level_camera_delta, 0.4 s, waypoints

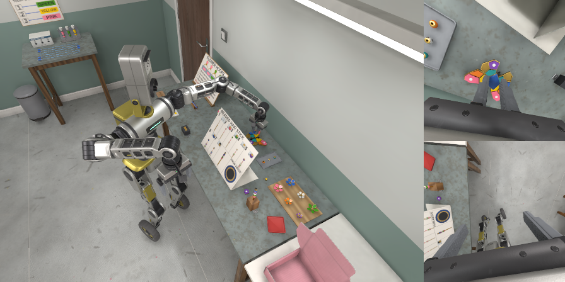R -135 830 556, 0 100 0, -73 0 -68, 110. L 284 1173 1187, -9 99 7, -68 -12 73, 21. Base. Camera 1296, 0 73 68, 100 0 0

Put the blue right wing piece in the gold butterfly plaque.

R500500500 L511579500500513499494 B500500500
